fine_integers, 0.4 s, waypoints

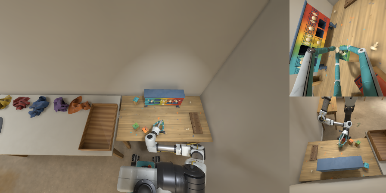R 479 -137 915, 77 -38 -51, -46 23 -86, 15, tips 0 -15 199, 12 6 199, -12 5 199. Base. Camera 44 -1 2040, 54 4 -84, 8 -100 0
47924,-13732,91496,-12419,20062,-11374,1455,0,-1478,19915,1184,571,19877,-1193,543,19886,0,0,0

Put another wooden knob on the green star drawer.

48027,-13785,91276,-11978,19366,-12117,0,0,-478,19615,761,-83,19677,-764,-108,19685,-10,1,1
